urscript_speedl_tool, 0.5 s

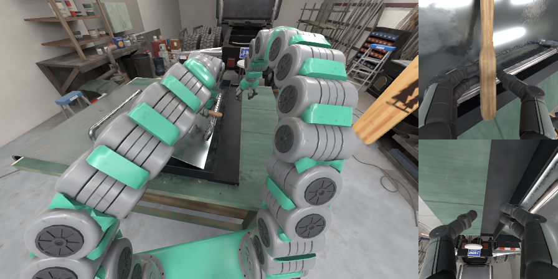R 206 394 751, 3 91 42, -100 3 1, 39, tips 0 -29 145, 12 28 147, -12 28 147. L -6 430 665, -5 89 44, 51 -36 78, 30, tips 0 24 145, 12 -24 146, -12 -22 146. Camera 1495, 0 70 71, 100 0 0

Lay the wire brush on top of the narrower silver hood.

speedl(in_tool([0.000, 0.000, 0.000, 0.00, 0.00, 0.00]), a=5) # right
rq_move(175) # right
set_thumb([0.000, 0.000, 0.000]) # right
set_index([0.000, 0.000, 0.000]) # right
set_middle([0.000, 0.000, 0.000]) # right
speedl(in_tool([0.000, 0.000, 0.000, 0.00, 0.00, 0.00]), a=5) # left
rq_move(154) # left
set_thumb([0.000, 0.009, 0.002]) # left
set_index([0.000, -0.008, 0.000]) # left
set_middle([0.000, -0.011, 0.000]) # left
